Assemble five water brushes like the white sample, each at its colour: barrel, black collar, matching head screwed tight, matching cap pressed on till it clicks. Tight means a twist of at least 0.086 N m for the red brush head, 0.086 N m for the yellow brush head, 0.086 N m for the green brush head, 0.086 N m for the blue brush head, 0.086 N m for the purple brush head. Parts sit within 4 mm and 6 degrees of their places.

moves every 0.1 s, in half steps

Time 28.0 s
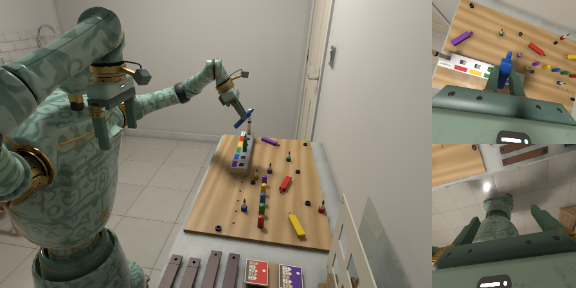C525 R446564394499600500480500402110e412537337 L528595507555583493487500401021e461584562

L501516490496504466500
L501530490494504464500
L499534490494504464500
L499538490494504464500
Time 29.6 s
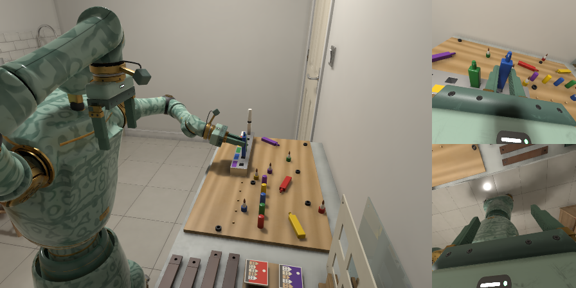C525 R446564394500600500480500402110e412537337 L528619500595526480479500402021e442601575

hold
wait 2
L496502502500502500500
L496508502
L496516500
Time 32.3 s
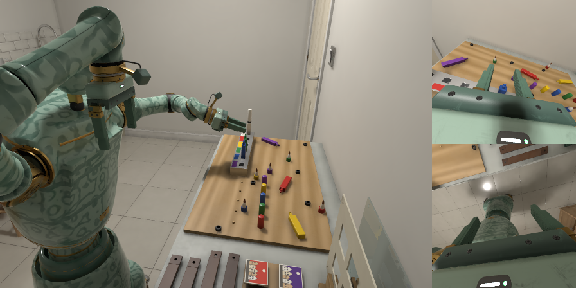C525 R445564394500600500480500402110e412537337 L529604504593536494494499400042e447599572

L508496528499468522500
L506504528499468520500e540498470
L508508528497468520500
L508510530497468520500
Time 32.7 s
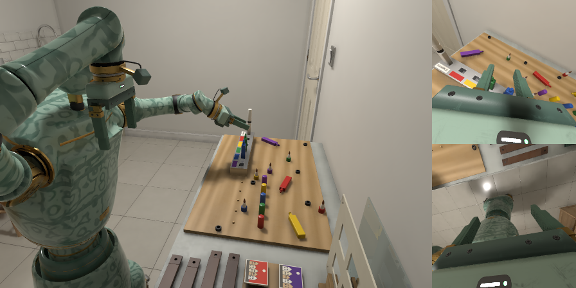C525 R445564394500600500480500402110e412537337 L531605511585550515517499401042e456599566

L508512530495470520500
L508508532495472518500
L508504532495478514500
L510500527497484510500
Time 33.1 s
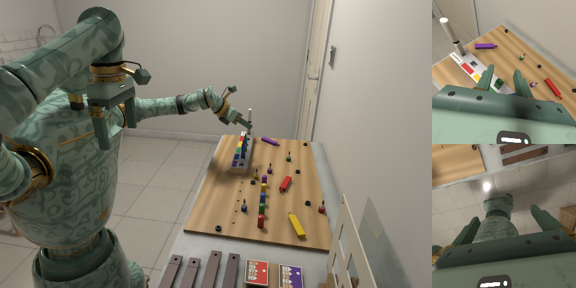C525 R446564394500600500480500402110e412537337 L533607516574561528535500406042e461598562

L507496520498490506500
hold
hold
hold
B501499500
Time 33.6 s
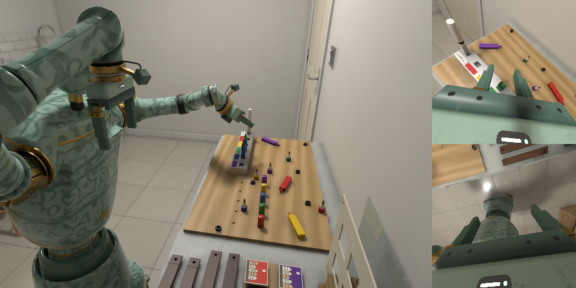C525 R446564394500600500480500402110e412537337 L534606520570564531541500409042e461597561

B503495500
B505489500
B508483499
B512478499
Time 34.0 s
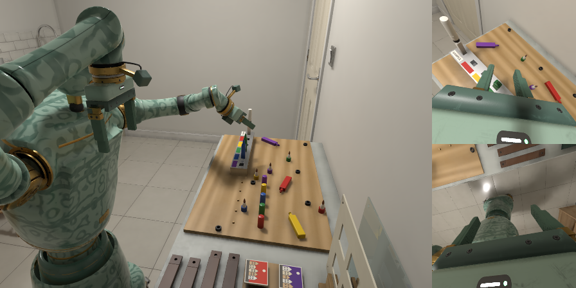C525 R447564390500600500480500402110e413537332 L535606515570564531540500409042e463597556

B515474499
L500500500 B516470500
B518466499
B520462499
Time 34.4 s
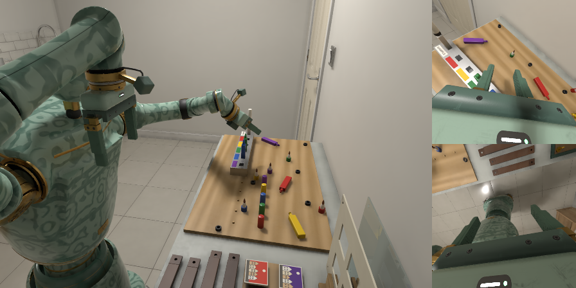C525 R451564375500600500480500402110e417537318 L539606501570564531540500408042e467597542

B521459499
B522458499
B523458499
B523458499
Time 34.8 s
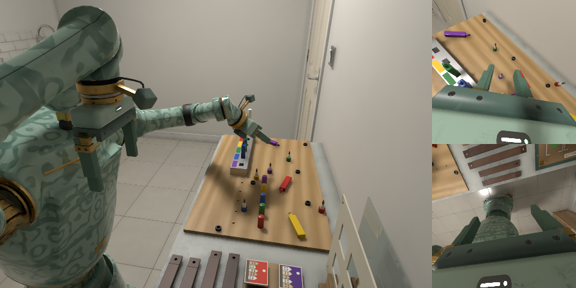C525 R456564355500600500479500402110e423537298 L545606480570564531540500408042e473597522

B522458499
B521459499
B520461499
B519465499
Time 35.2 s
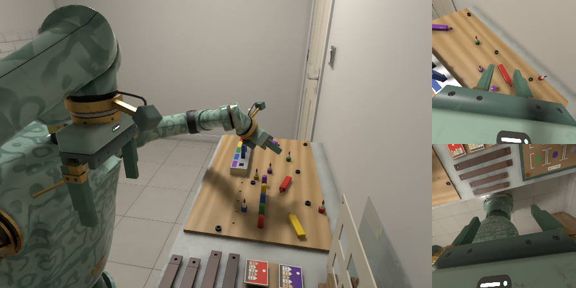C525 R461564335500600500479500402110e427537279 L551606460570564531540500408042e479597502

B517469499
B514473499
B512477499
B509482499
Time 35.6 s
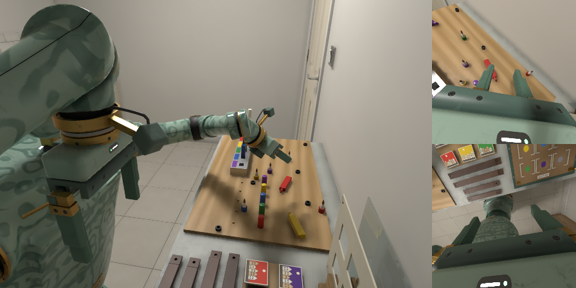C525 R465564322499600500479500402110e431537265 L554606446570564530539500408042e483597489

B506488500
B503494500
hold
hold
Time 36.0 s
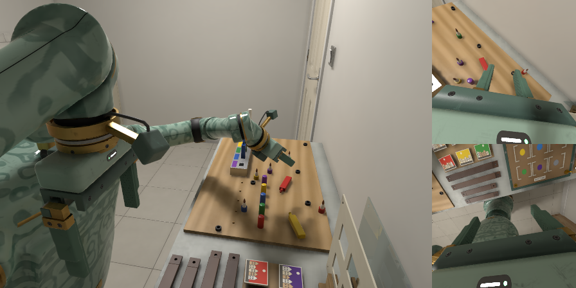C525 R466564318499600500479500402110e432537262 L555606443570564530539500408042e484597485

hold
hold
L500488508498492504500
L503480516495484510500
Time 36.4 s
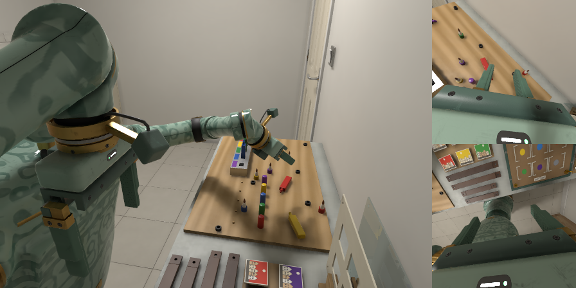C525 R465564318499600500479500402110e432537262 L556606443569565532541500409042e484596485

L505494522491478515500
L508516528491472515500
L508532530489470515500
L508538530489470517500
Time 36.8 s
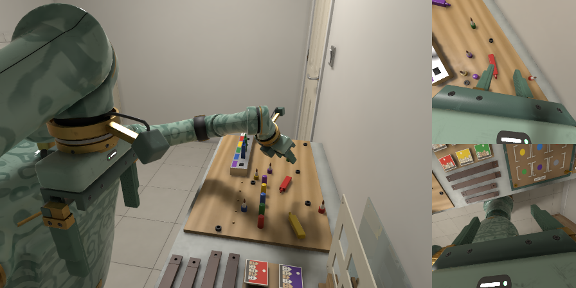C525 R466564318500600500479500402110e432537262 L558610450552576539561500421042e487594482

L506542528487470517500
L506546526485470515500
L508550528485470513500
L508554528485470513500
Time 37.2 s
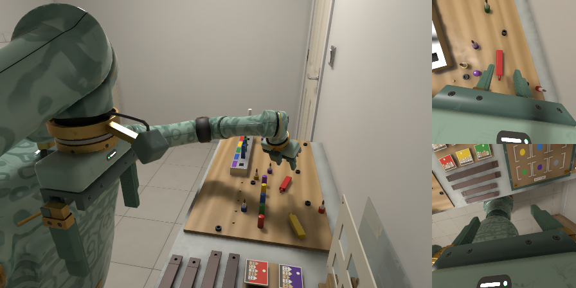C525 R466564318500600500479500402110e432537262 L559620456533585540577500437042e489594479

L507556524487474511500
L505554520486476509500
L503546514490484505500
L502534508494490502500
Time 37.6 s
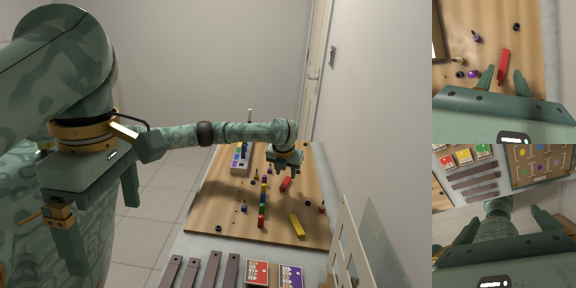C525 R466564318500600500479500402110e432537262 L561632460522590537586500449042e490598478

L500518502
L500504500
hold
hold
hold
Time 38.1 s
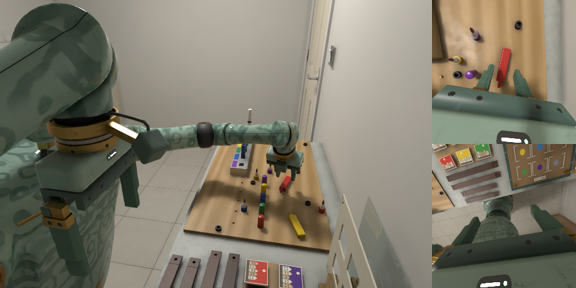C525 R465564318500600500479500402110e432537262 L561633460521591537587500450042e490599477

L498510500
L498520500
L498522500
L500518500
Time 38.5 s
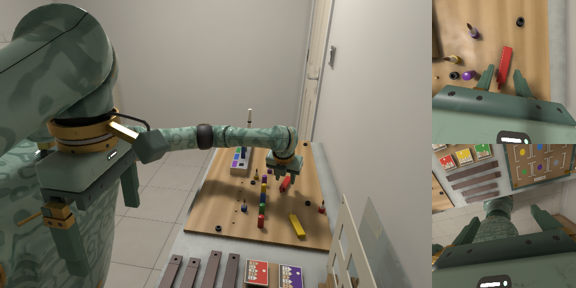C525 R466564318499600500479500402110e432537262 L561637460521590537587500450042e489600478

L498520500
L498522500500502500500
L500520502
L500514500
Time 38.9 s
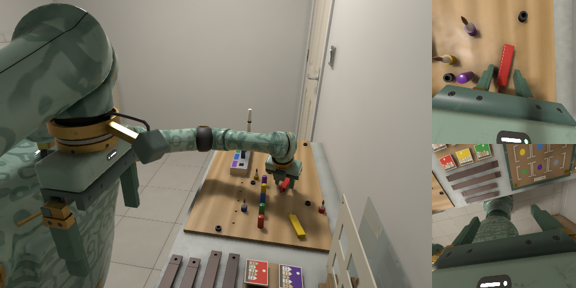C525 R466564318499600500479500402110e432537262 L561642460521591537586500450042e488602478

L498506500
L498500500
hold
L500498500500500500476
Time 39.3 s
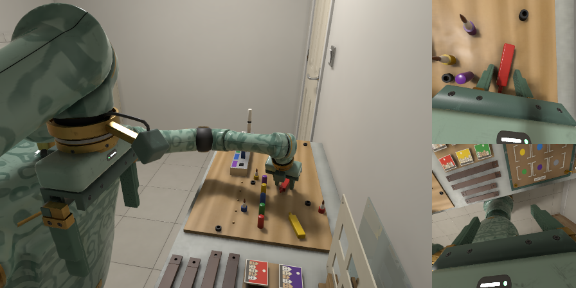C525 R466564318500600500479500402110e432537262 L561642460521591537586500450042e488603478

hold
hold
hold
hold
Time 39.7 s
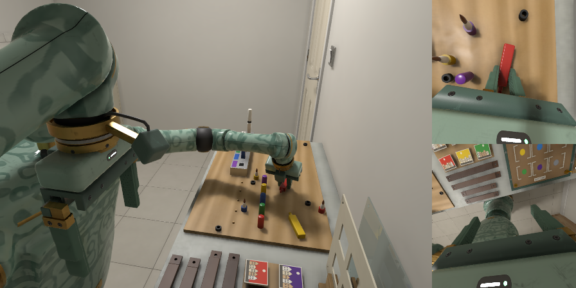C525 R466564318499600500479500402110e432537262 L561642460521591537586500450021e488603478

hold
hold
L496466504498496500500
L493436510494492502500
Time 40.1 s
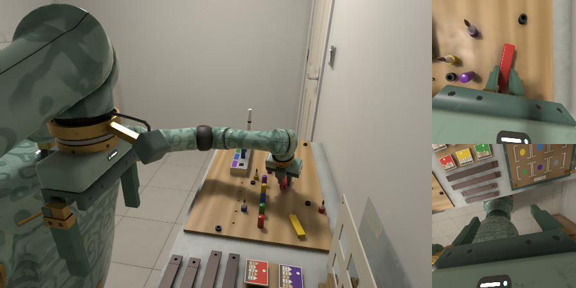C525 R466564318499600500479500402110e432537262 L561637461520591536587500451021e489602478

L485430525488484505500
L480438537480476507500
L479448543477472509500
L479458543477470509500
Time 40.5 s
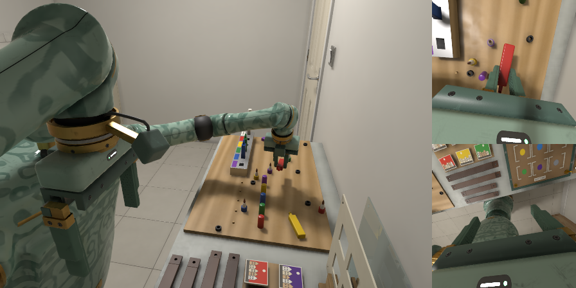C525 R466564318499600500479500402110e432537262 L557625469509596525595499468021e488593481

L480464541476470507500
L480468541478472505500
L482472541478472503500
L482472543476472503500
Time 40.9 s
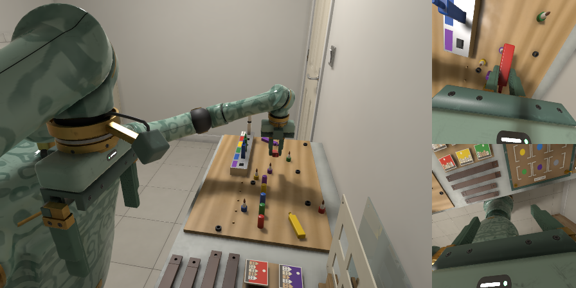C525 R466564318499600500479500402110e432537262 L553619478501600509599500490021e485588484

L482474541476472501500
L482476541476470499500
L484478541476472499500
L484480543476472497500
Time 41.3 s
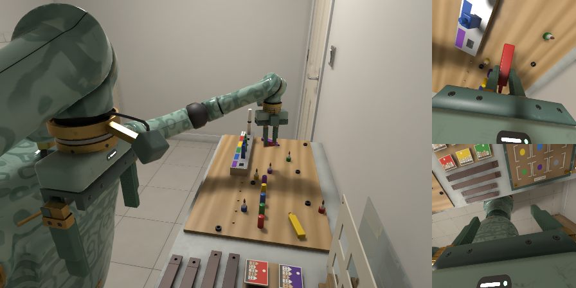C525 R465564318500600500479500402110e432537262 L550614486501600493600500509021e482584488

L484480541476470495500
L484480541478472495500
L486480543478472493500
L488482543477470491500
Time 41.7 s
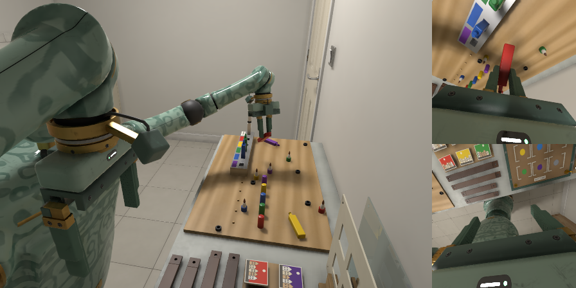C525 R466564318499600500479500402110e432537262 L547610496509596475594500533021e477583492

L486484543477472491500
L486484543477472491500
L489484545479472489500
L491486545479470487500
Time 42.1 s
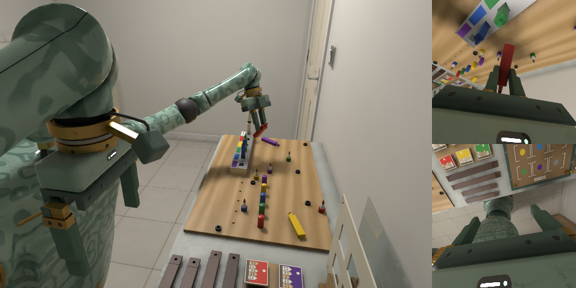C525 R466564318499600500479500402110e432537262 L545606506523590462585500553021e472583496

L491488545481470485500
L489490547481472485500
L489490547481472483500
L491490547483470483500
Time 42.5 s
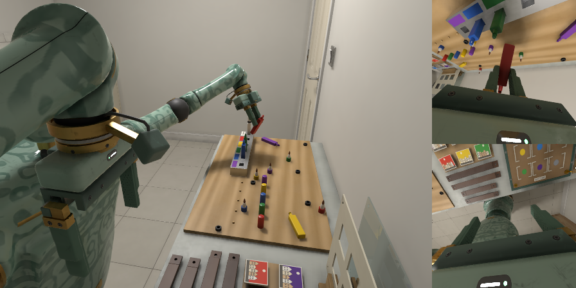C525 R466564318499600500479500402110e432537262 L543604516542580457571500571021e463584501

L489492547485470483500
L489494547485472481500
L489496551485472481500
L491500551487472479500
